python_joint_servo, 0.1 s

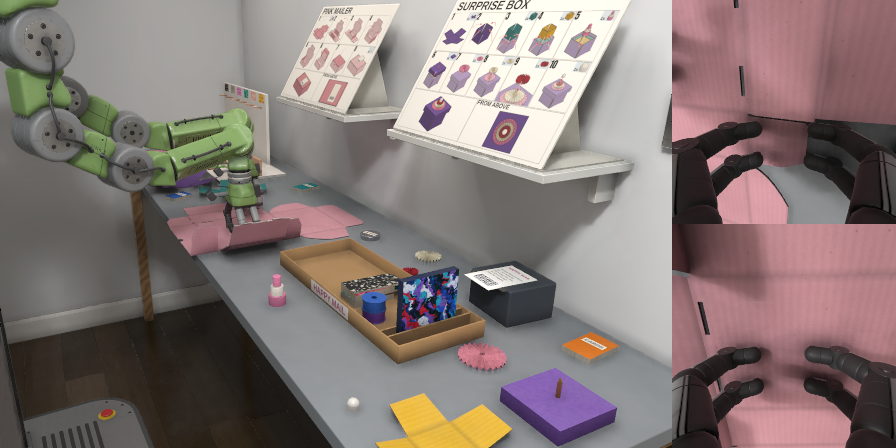R joints -17 1 45 53 138 122 67, 514 -61 -1, 1 0 -100, 3 100 0, 41, tips 19 -29 129, 18 28 129, -18 28 129, -18 -30 129. L joints -1 29 16 50 53 -117 -50, 608 128 5, -1 -23 -97, 3 97 -23, 44, tips 18 30 131, 18 -29 131, -18 -30 131, -18 29 131. Torso joints 713. Base. Camera -4 -1423 533, 48 81 -33, 86 -50 1
right.servo_j([-0.305, 0.014, 0.782, 0.925, 2.406, 2.128, 1.170])
right.gripper.move(0.041)
right.move_thumb(0.019, -0.029, 0.129)
right.move_index(0.018, 0.028, 0.129)
right.move_middle(-0.018, 0.028, 0.129)
right.move_ring(-0.018, -0.030, 0.129)
left.servo_j([-0.022, 0.498, 0.282, 0.879, 0.920, -2.041, -0.872])
left.gripper.move(0.044)
left.move_thumb(0.018, 0.030, 0.131)
left.move_index(0.018, -0.029, 0.131)
left.move_middle(-0.018, -0.030, 0.131)
left.move_ring(-0.018, 0.029, 0.131)
torso.move(0.713)
base.move(0.000, 0.000, 0.000)

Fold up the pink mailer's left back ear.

right.servo_j([-0.301, 0.039, 0.723, 0.906, 2.444, 2.065, 1.201])
right.gripper.move(0.043)
right.move_thumb(0.018, -0.029, 0.132)
right.move_index(0.018, 0.030, 0.132)
right.move_middle(-0.018, 0.030, 0.132)
right.move_ring(-0.018, -0.029, 0.132)
left.servo_j([-0.030, 0.509, 0.284, 0.867, 0.933, -2.050, -0.866])
left.gripper.move(0.030)
left.move_thumb(0.018, 0.027, 0.131)
left.move_index(0.018, -0.030, 0.130)
left.move_middle(-0.018, -0.029, 0.131)
torso.move(0.711)
